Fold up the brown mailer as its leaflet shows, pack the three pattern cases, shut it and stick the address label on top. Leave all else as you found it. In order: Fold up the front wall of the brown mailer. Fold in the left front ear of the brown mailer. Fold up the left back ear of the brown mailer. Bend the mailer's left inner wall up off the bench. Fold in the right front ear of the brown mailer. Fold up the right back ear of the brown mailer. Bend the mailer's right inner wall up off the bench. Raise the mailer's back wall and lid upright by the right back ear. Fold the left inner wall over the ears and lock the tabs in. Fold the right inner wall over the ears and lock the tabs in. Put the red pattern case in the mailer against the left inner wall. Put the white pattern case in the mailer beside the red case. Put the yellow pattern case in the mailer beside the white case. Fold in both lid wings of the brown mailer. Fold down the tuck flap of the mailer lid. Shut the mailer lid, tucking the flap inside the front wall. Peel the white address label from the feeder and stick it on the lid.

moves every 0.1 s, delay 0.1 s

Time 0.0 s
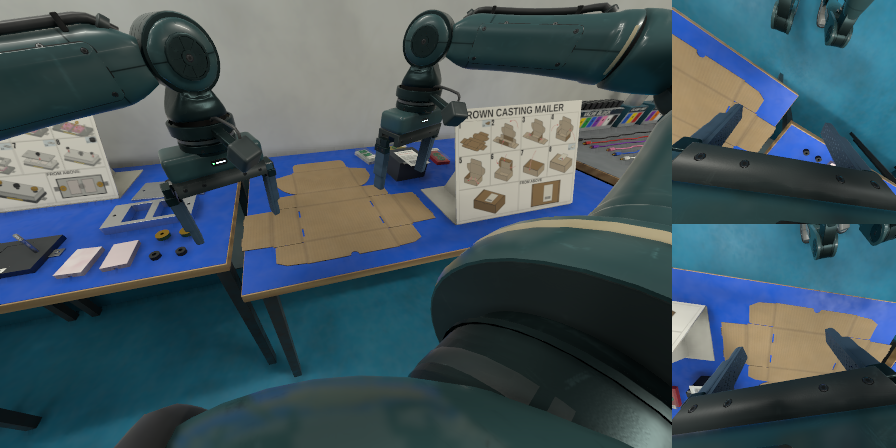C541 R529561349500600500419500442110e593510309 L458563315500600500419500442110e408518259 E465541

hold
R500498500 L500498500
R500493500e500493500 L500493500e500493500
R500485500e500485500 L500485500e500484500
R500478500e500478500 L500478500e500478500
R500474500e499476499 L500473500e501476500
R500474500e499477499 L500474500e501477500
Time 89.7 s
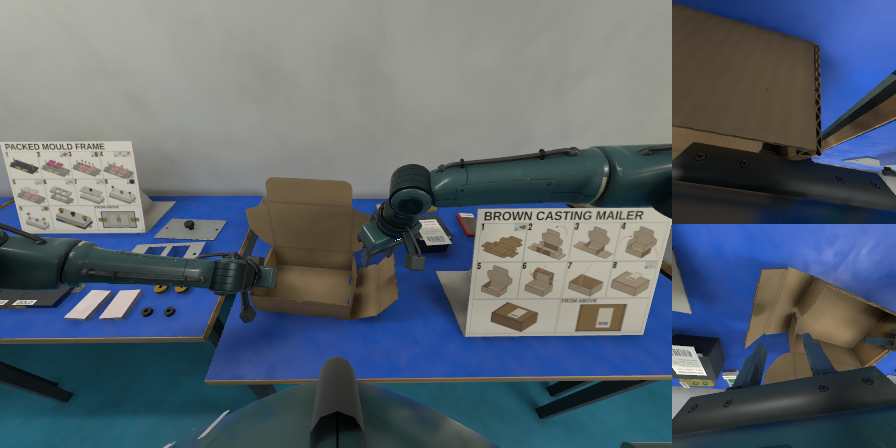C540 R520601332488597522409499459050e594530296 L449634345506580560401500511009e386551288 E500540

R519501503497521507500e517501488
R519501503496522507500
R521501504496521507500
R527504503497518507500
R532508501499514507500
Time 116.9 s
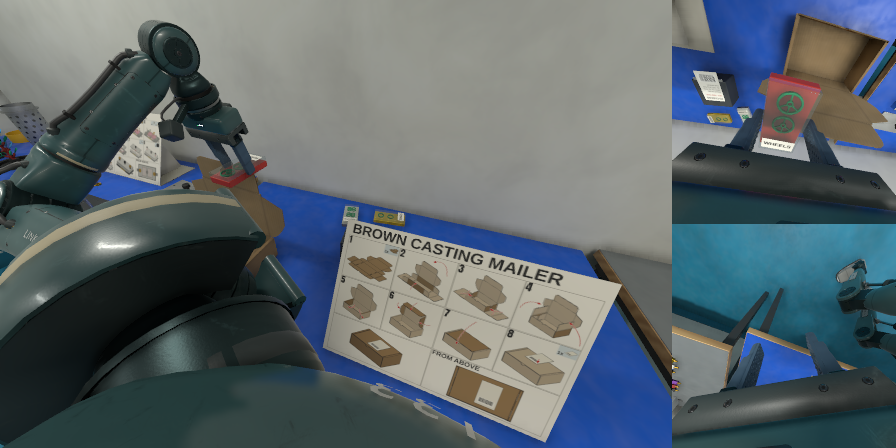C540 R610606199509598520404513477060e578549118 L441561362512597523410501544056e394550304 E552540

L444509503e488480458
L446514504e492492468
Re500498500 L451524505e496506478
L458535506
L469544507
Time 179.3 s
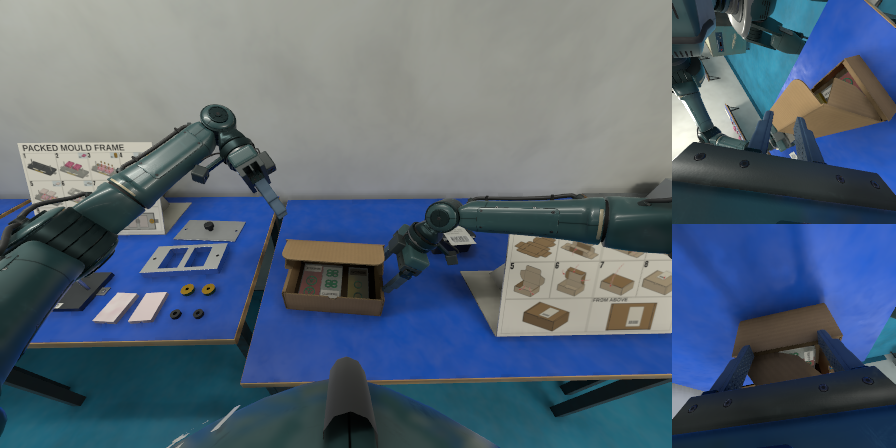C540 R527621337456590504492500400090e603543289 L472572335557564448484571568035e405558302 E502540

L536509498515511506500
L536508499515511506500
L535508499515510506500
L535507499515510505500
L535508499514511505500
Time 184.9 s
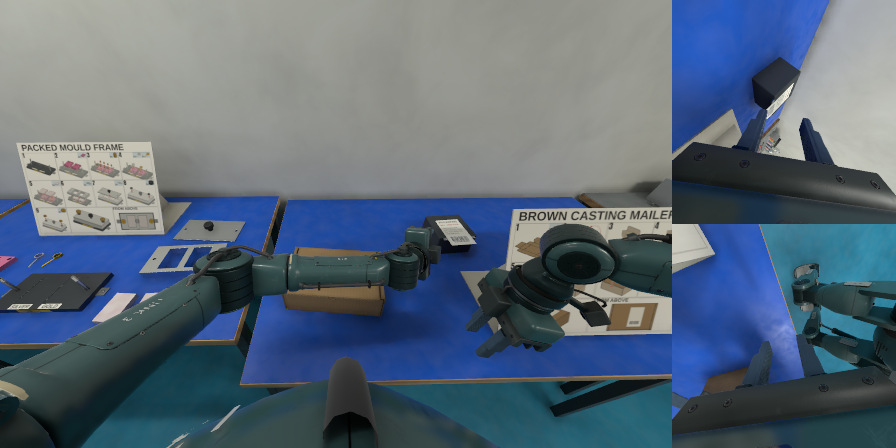C540 R560609290478597491491489401035e629538249 L559607352558538572495413549046e453579301 E502540

B501481500
B501474500
B501470500
B501467500
B502467500
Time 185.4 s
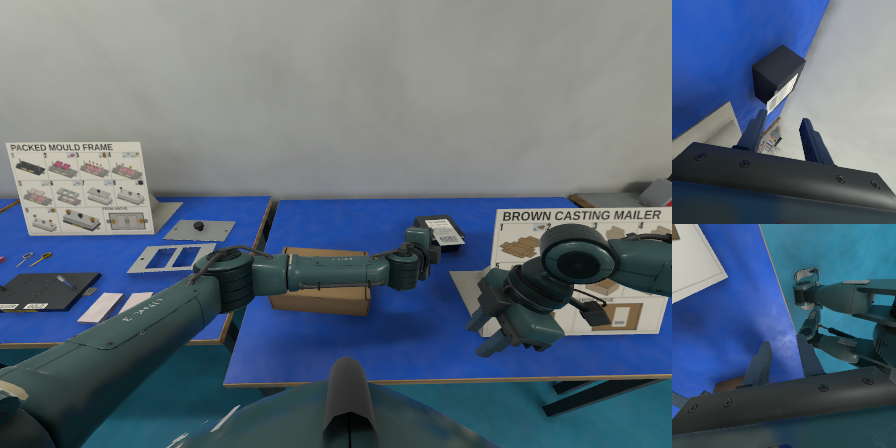C540 R560609290478597491491489401035e629538249 L559607352558538572495413549046e453579301 E502540

B502468500
B501472500
B501477500
B501484500
B500491500
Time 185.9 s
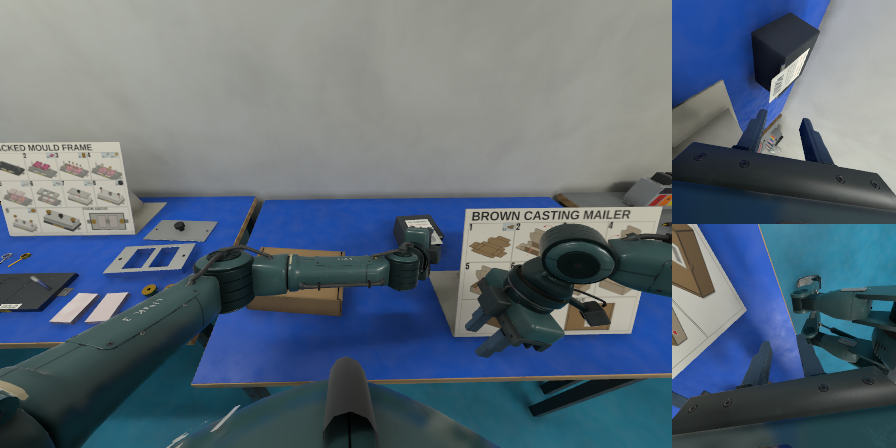C540 R559609290478597491491489401035e628538249 L559607352558538572496413549046e452579301 E502540

hold
hold
hold
hold
hold
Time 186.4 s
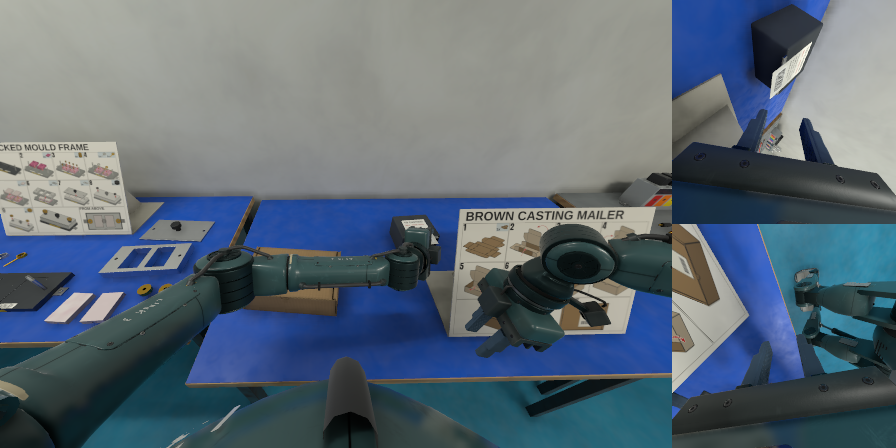C540 R560609290478597491491489401035e629538249 L559607352558538572495413549046e453579301 E502540

hold
L500511504500500500480
L500523508
L499529511
L499527513
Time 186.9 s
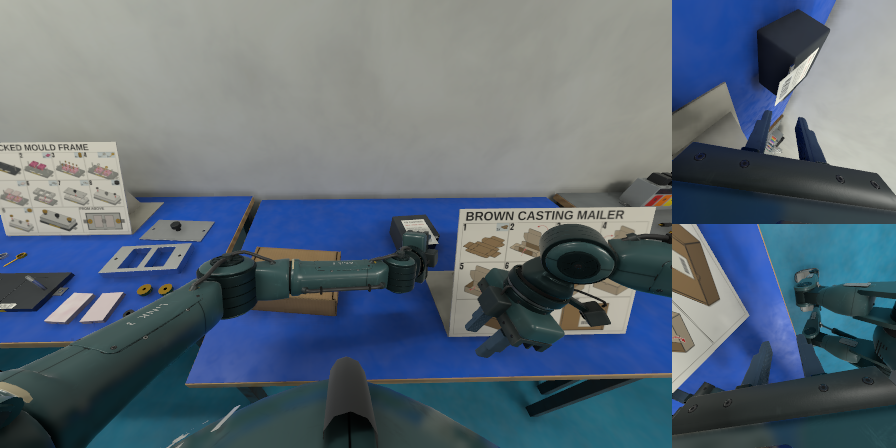C540 R560609290478597491491489401035e629538249 L559613354558538572495413549029e453580300 E502540

L498520516499500500500
L498512518
L498505519
L499502517
L499500510
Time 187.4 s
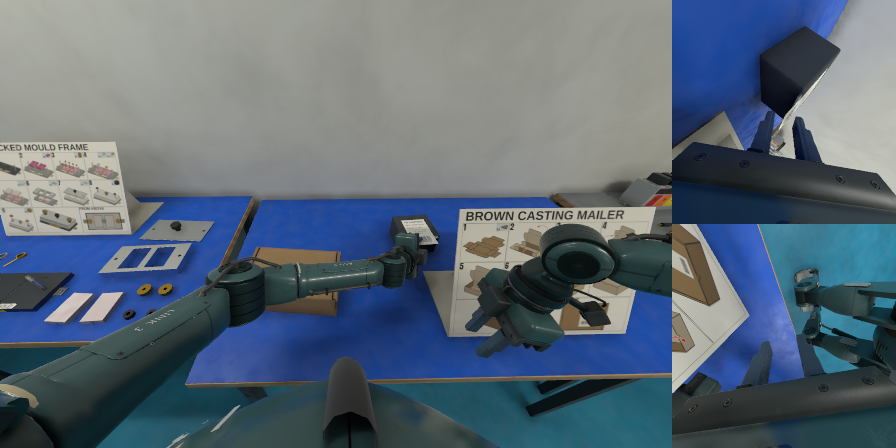C540 R560609290478597491491489401035e629538249 L558621363558539572495414550026e457583298 E502540

hold
hold
hold
L500501500
hold
L500500500500500500474
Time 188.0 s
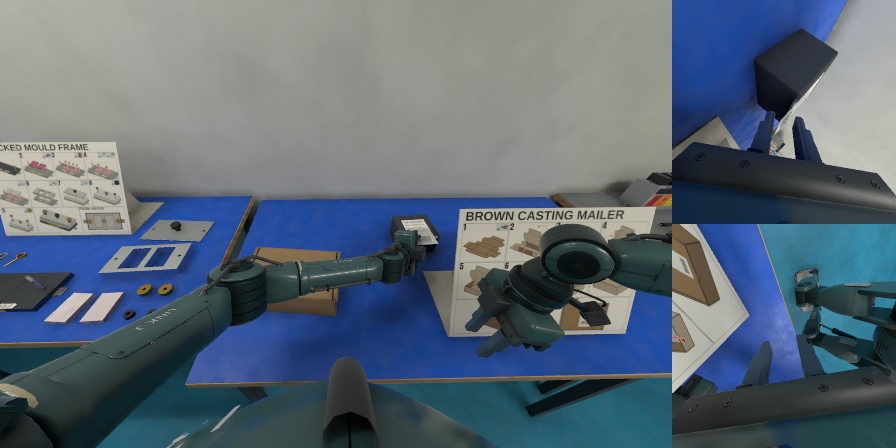C540 R560609290478597491491489401035e629538249 L558621364558539572495414550026e458582298 E502540

L500500500
L500500500
hold
hold
hold
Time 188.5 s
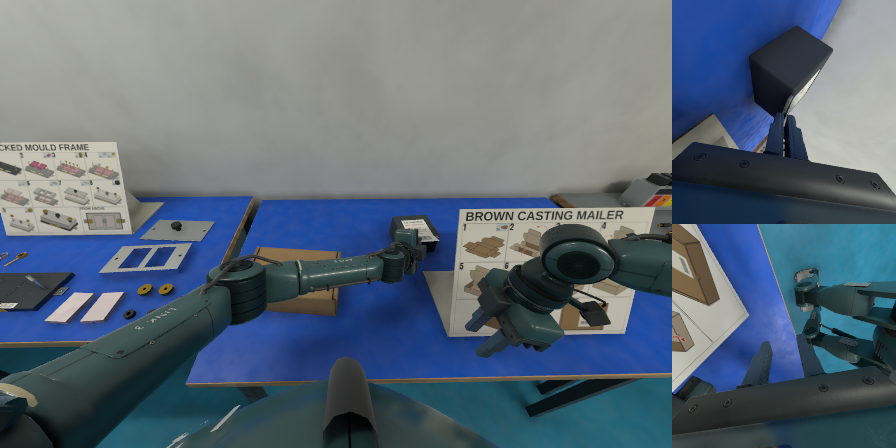C540 R560609290478597492491489401035e629538250 L558618365558537573495413548003e458582299 E502540

hold
hold
hold
hold
L500507498
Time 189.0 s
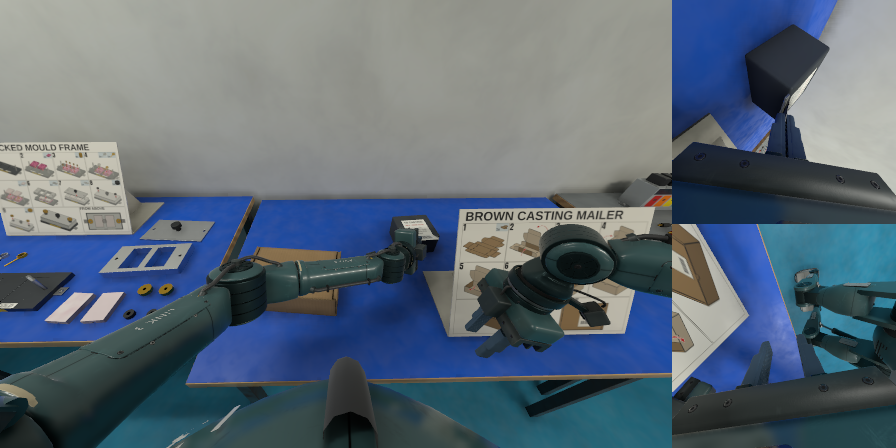C540 R560609290478597491491489401035e629538250 L558618365558536573495412547001e458582299 E502540

L500499496
L501491495
L501483493e495486509
L501476491
L500475493
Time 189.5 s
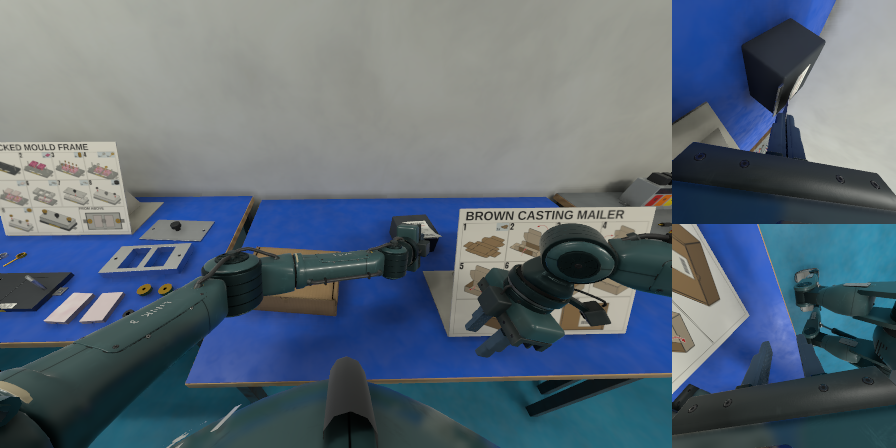C540 R560609290478597491491489401035e629538250 L558613363558538572495413549000e456579300 E502540

L500473492
L499470489
L490472485
L474478483500501500500
R495500504 L459486483500503500500e452493506
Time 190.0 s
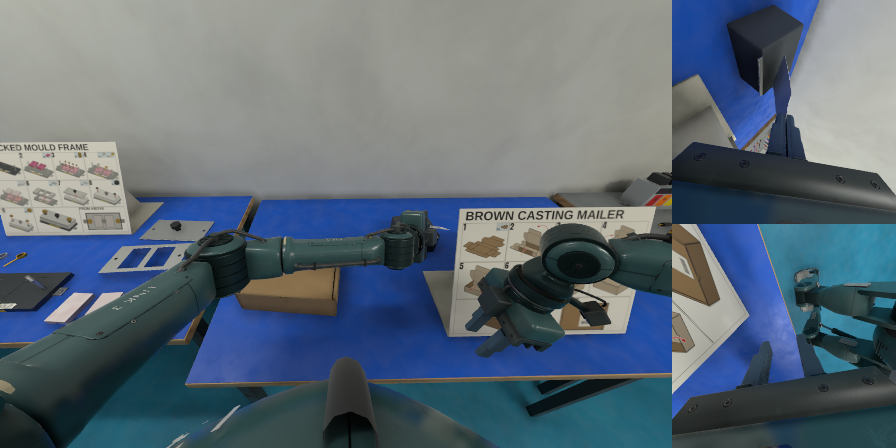C540 R560609290478597491491489401035e629538249 L555599357558539572496414550000e451573304 E502540

R486500512501500500500 L450493484500503500500e444497501
R476499522 L446498484500503500500e441498496
R466499531502500499500 L445500484500503499500e440498491
R460499536502500499500 L445499484500503499500
R458499537503500500500 L445500484500503500500
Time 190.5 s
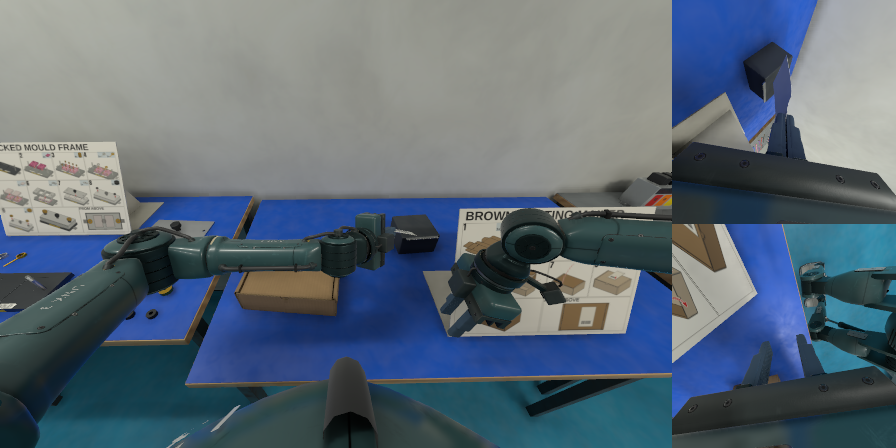C540 R548608300479597493491491401035e623534263 L529596348562538569498414550000e423571304 E502540

R458498538503500500500 L445500484500503500500
R458499538503500500500e461494542 L445500483500504500500
R458499538e459495538 L445499484500504500500
R458499538503500500500e458499534 L445499484500503500500
R458499538503500500500e458503530 L445499484500503500500
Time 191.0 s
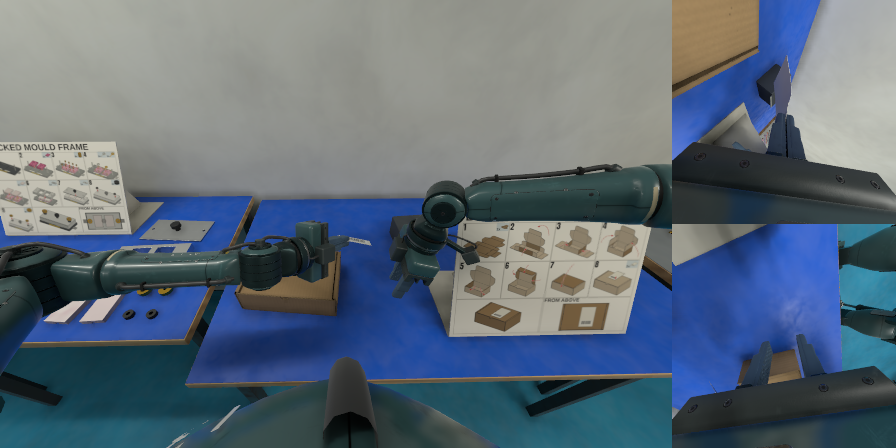C540 R526608320479598496492494401035e603531287 L500595339566538565501414550000e393566291 E502540

R458498538503500500500e455502527 L445500483500503500500
R459499538503500500500 L446499484500503500500
R460498537503500500500 L447499484500503500500
R467499531502500500500 L458505488500503501500
R475499524502500500500 L476514493
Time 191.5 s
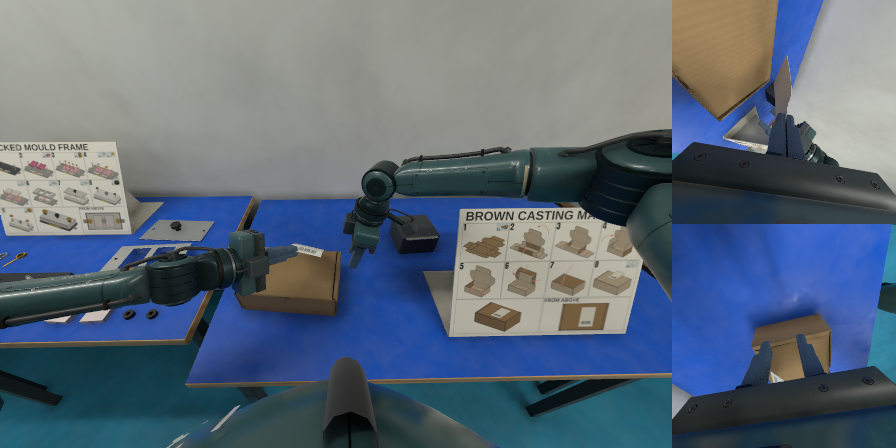C540 R504607339479598500492498400035e580533301 L472595331569538562503413550000e371556266 E502540

R486500515 L491517498
R494500507 L498510500
hold
hold
hold
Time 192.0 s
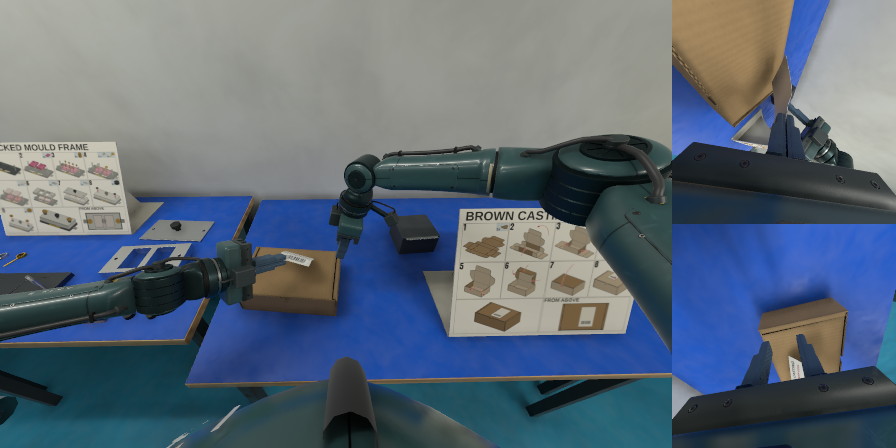C540 R499607344479598501492499400035e571535304 L468599330569539561504414550000e368556260 E502540

hold
hold
L499499499
hold
hold
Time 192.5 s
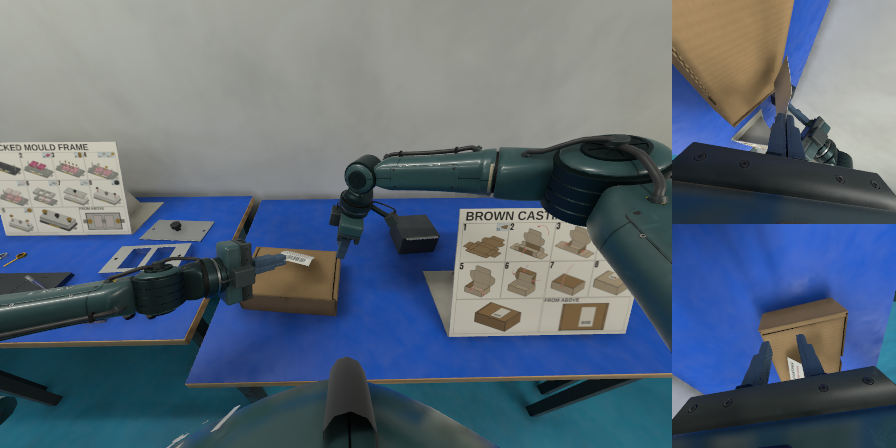C540 R499607344479598501492500400035e571535303 L468599330569539561504414550000e368555260 E502540

hold
L500507500
L500515499
L500519498
R498500500 L500517498
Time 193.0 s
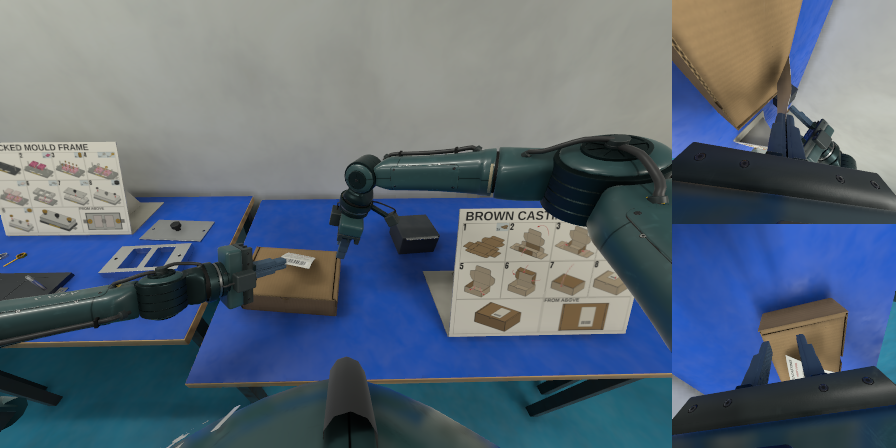C540 R499607344479598501492500400035e571535303 L468603329569539561504414550000e368557259 E502540

R490502500 L499516497
R480504500e481501504 L499516496
R470506501e472503505 L500516496
R465507502501500500500e468504504 L500515497
R463508501 L499514497
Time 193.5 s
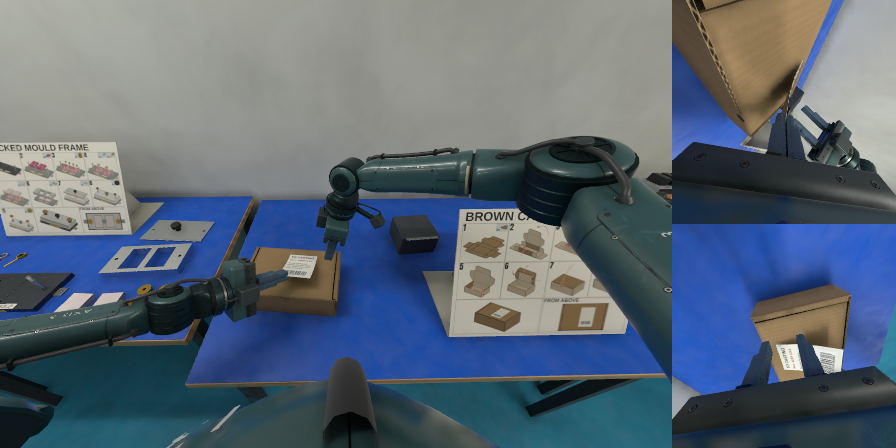C540 R490609344479598501492499400035e564536305 L468612328569539561504414550000e369563258 E502540

R464508501 L499513497
R466509501 L500509498
R470511501
R480514501
R491516501
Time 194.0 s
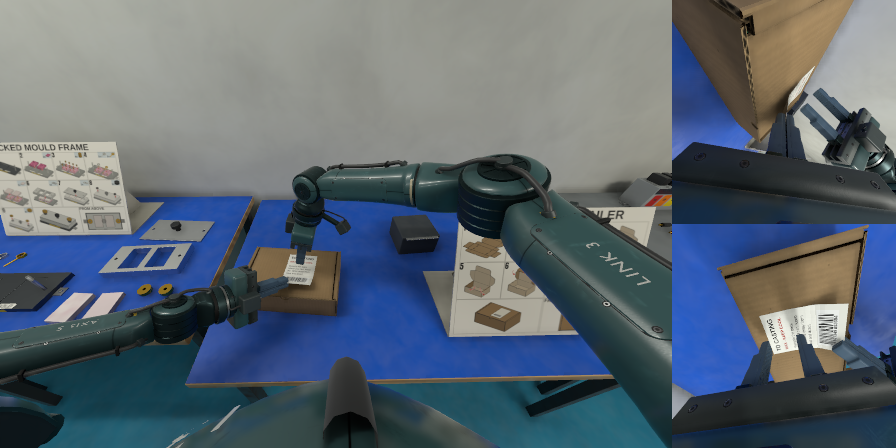C540 R472614345479598501492500400035e547542305 L467616327569539561504414550000e370567256 E502540

R498517501
R500515501
R500509500
hold
L500499500
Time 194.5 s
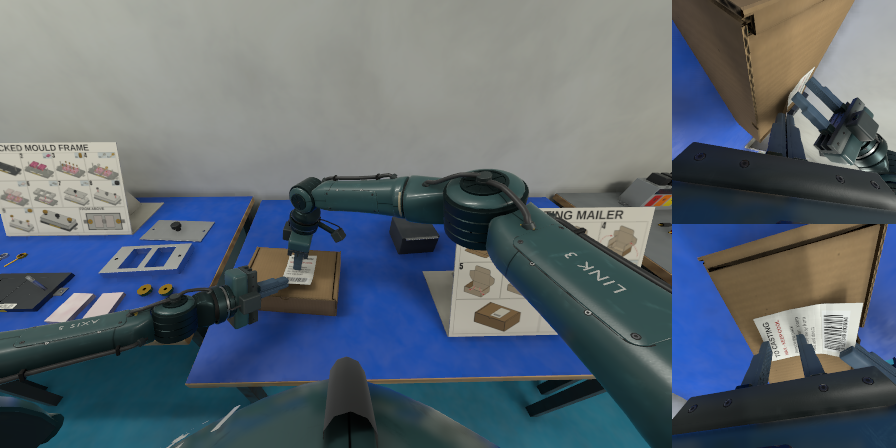C540 R471620345479598501492500400035e543546305 L467616327569539561504414550000e370567257 E502540

hold
L500499500501500499512
hold
hold
hold
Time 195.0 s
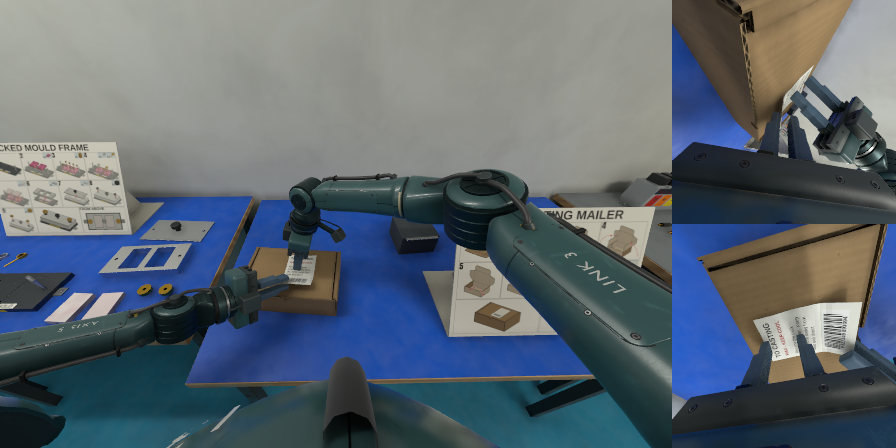C540 R471620345479598501492500400035e543546305 L468616327569538561504413550012e370568256 E502540

L498500499
L494499495
L488497491
L480495491497499501500
L475494494495499502500
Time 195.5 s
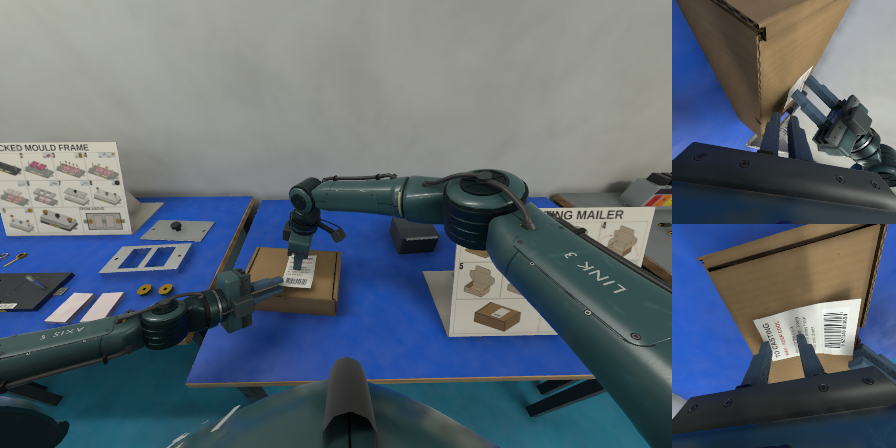C540 R471620345479598502492500400036e543546305 L464615324569538561504413550012e368566253 E502540

L477494499494499503500
L482496502494498503500
L484496504494498502500
L484497504494498502500
L484496505494498502500
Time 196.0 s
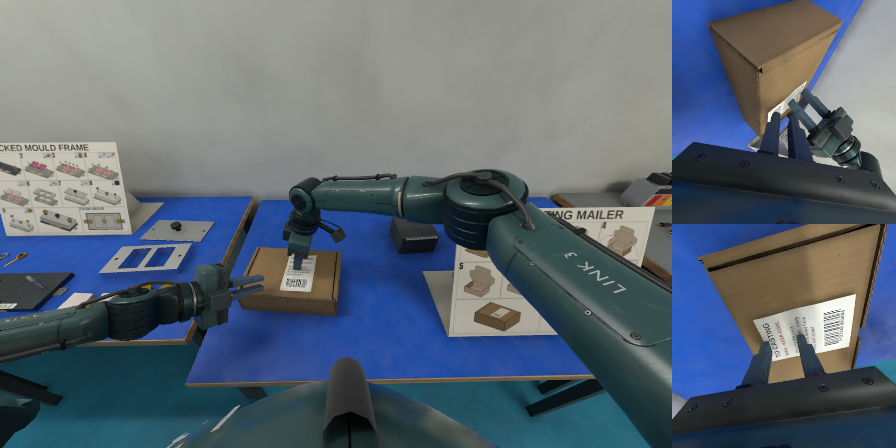C540 R471620345479598502492500400036e543546305 L453612324565548559506419559012e364554250 E502540

R500503499 L485496505494498503500
R500500497 L484495505494498503500
R500497495e502492500 L484496505494498502500e498490494
R500494495 L484495504494498502500
R500492495 L484496503494499502500
